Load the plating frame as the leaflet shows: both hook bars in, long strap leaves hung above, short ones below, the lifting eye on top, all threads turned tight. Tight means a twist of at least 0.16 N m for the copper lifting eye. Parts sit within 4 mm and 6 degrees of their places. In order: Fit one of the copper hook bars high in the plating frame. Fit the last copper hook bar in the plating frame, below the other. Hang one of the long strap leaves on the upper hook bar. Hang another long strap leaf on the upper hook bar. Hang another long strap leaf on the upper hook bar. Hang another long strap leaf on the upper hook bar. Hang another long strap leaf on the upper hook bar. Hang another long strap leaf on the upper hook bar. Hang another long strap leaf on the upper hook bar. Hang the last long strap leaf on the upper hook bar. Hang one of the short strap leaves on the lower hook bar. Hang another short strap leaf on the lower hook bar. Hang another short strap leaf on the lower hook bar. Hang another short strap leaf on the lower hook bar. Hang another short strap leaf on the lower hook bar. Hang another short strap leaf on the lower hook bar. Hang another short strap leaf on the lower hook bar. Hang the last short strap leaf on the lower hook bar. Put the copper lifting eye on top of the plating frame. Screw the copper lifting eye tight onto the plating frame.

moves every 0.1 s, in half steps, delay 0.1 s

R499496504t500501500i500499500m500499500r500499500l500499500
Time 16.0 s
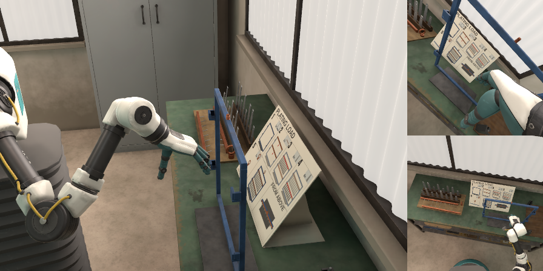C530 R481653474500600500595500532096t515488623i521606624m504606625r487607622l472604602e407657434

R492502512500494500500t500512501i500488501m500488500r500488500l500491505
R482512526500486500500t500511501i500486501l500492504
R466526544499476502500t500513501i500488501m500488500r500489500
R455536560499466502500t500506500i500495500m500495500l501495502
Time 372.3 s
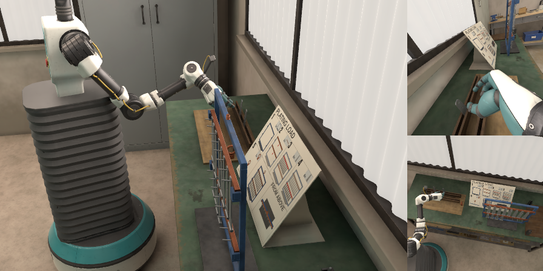C530 R525687650575566505508498400016t514524625i515569625m507543574r490540566l478539560e415689654

B507506500
hold
hold
hold
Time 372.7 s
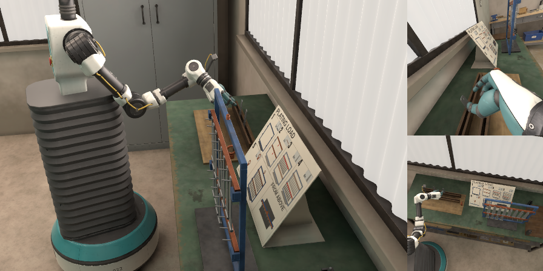C530 R526687652575566505508498400016t514524625i515569625m507543574r490540566l478539560e417690658

hold
hold
hold
hold
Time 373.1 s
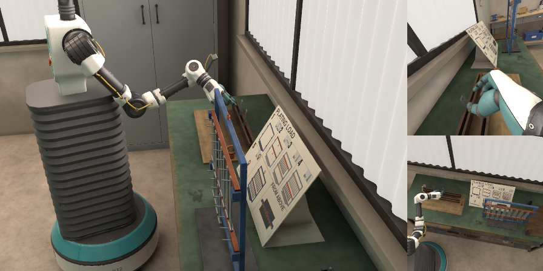C530 R526687652575566505508498400016t514524625i515569625m507543574r490540566l478539560e417689658

hold
R498500499t501499500i500501500
R504520499t501496500i500504500
R513544498
R528564498
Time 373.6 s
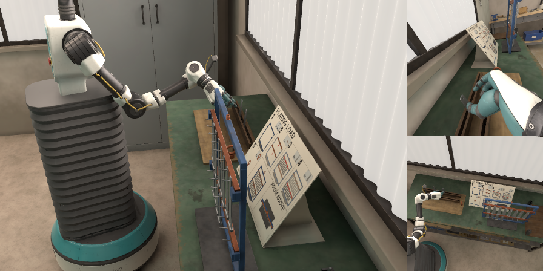C530 R527690652575566505508498400020t515522625i515571625m507543574r490540566l478539560e417689658

R542572498501498498500
R548562502
R543546502
R528522504
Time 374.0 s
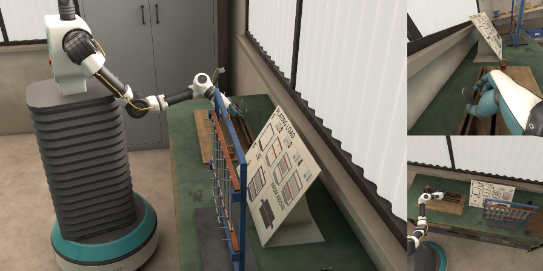C530 R534702652575566506509498400022t515520625i515573625m507543574r490540566l478539560e420688655

R512510502
hold
R498496501
R498496501
hold
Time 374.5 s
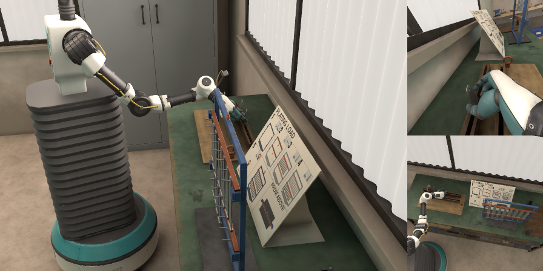C530 R539706652575565506509499400022t515520625i515573625m507543574r490540566l478539560e423686655

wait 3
Rt500507500i500489501
R498496499498502499500
Rt500506500i500494500
Rt499506500i500496499
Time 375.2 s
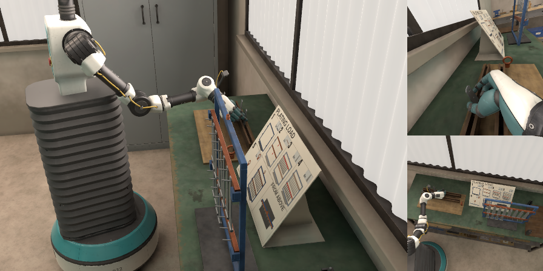C530 R539706652575565505509498400012t515526625i515564626m507543574r490540566l478539560e423686655

R498496501
Rt500501499i500496499
Rt501504498i501493498m500500498r500500498l500500498
Rm500500497r500500497
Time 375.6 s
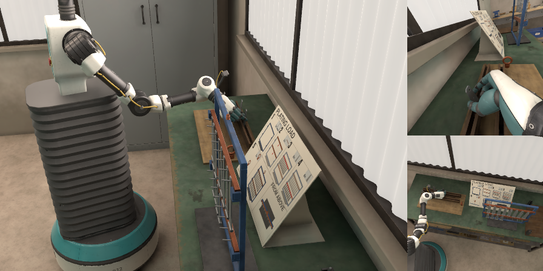C530 R539706652576565505508498400011t515528625i515564626m507543574r490540566l478539560e423686656

Rt501506499i501494499m500500497l501500497
Rm500500497r500500497
Rm500500497l501501498
R496496501
R492494500r499501499l500501498
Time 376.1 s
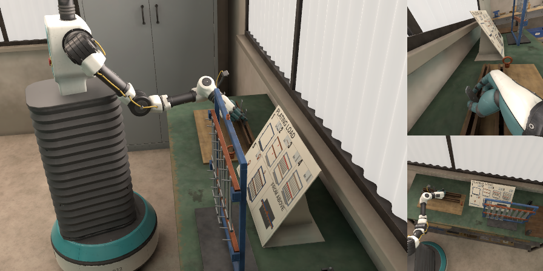C530 R539706652576565505508498400010t515528624i515563626m507543569r491540562l479539556e423686656

R489486501
R491470502
R492446500
R492422500
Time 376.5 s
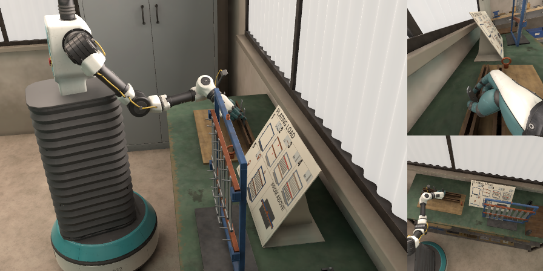C530 R537704652575565505508498400010t515528625i515563626m507543568r490541561l479541555e422687656

R482404499
R468398497
R455408476
R450434443501500496500
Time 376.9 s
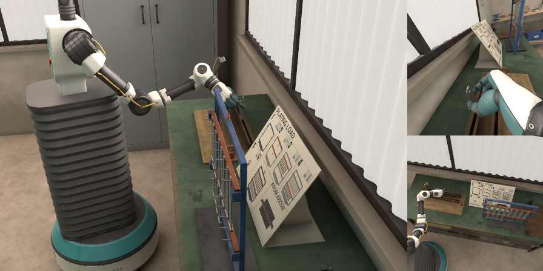C530 R534688651576565505509498400010t515528625i515563626m507543568r490541561l479541555e423686657

R453462413500500494500
R458480398500500492500
R459488394500500492500
R459492394500500492500
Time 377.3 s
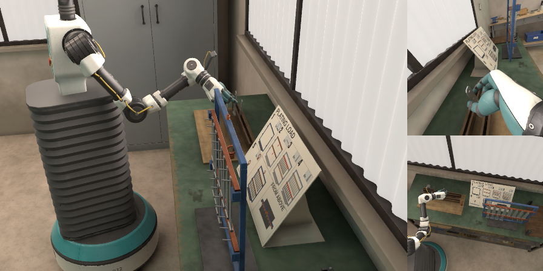C530 R526679637578563506509498400010t515528625i515563626m507543568r490541561l479541555e419691645

R459494394500500492500
R459492392500500492500
R460492396500500492500
R461492401500500494500
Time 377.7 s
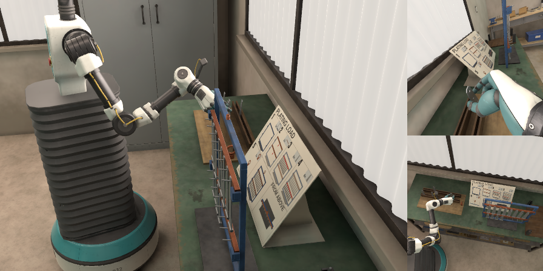C530 R518678616581558507509499400010t515528625i515563626m507543568r490541561l479541555e411693618

R468494419500500494500
R476494441
R486494469
R493494488
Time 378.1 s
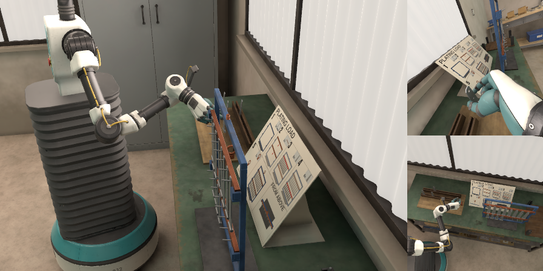C530 R512677599584555507509498400010t515528625i515563626m507543568r490541561l479541555e403681589

hold
hold
hold
hold
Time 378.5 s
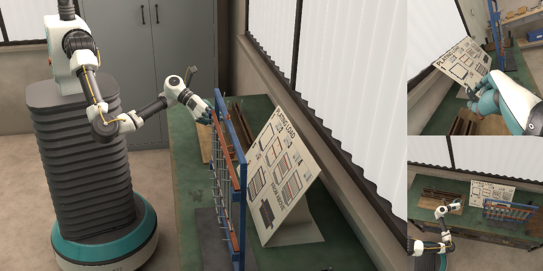C530 R512677597583555507509498400010t515528625i515563626m507543568r490541561l479541555e402678584

R499498502
R501498502
hold
hold
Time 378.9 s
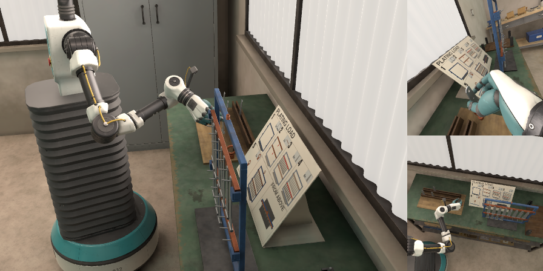C530 R512677597583555507509498400010t515528625i515563626m507543568r490541561l479541555e402678585

R498496501501500498500
hold
hold
B498498500
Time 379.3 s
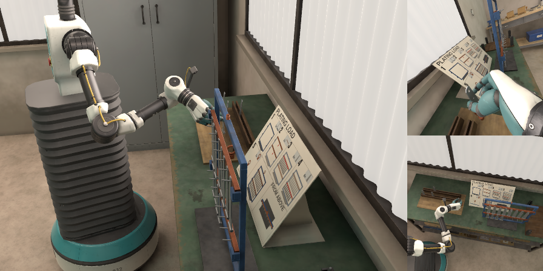C530 R512677597584554507509498400010t515528625i515563626m507543568r490541561l479541555e402678584

R499498504 B495496500
B491492500
B488489500
B484486500
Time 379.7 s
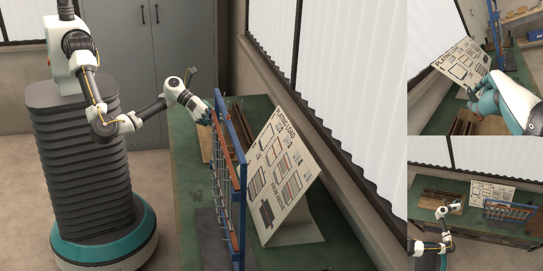C530 R511678595584554507509498400010t515528625i515563626m507543568r490541561l479541555e401678582

B481483500
B477480500
B474477500
B472475500
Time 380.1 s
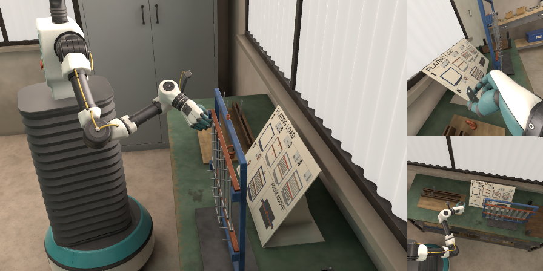C530 R507677587584554507509498400010t515528625i515563626m507543568r490541561l479541555e396678573

B470473500
B467471500
B465470500
B465469500
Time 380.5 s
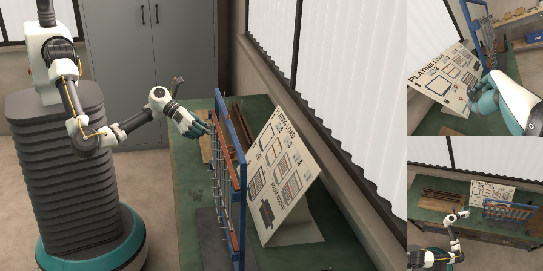C530 R499678570584554507509498400010t515528625i515563626m507543568r490541561l479541555e389679558

B464468500
B463467500
B463467500
B463467500
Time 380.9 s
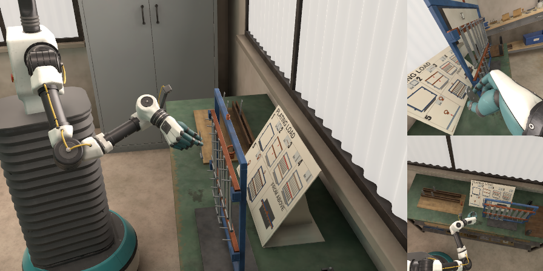C530 R489678552584554507509498400010t515528625i515563626m507543568r490541561l479541555e379679539

B463468500
B464469500
B466470500
Rt502505499r500501499 B467471500
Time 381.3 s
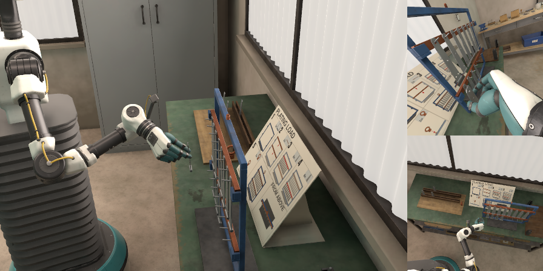C530 R480678533584554507509499400010t515528625i515563626m507543568r490541561l479541555e370679521

B469472500
B472475500
B474477500
R501496504 B476479500
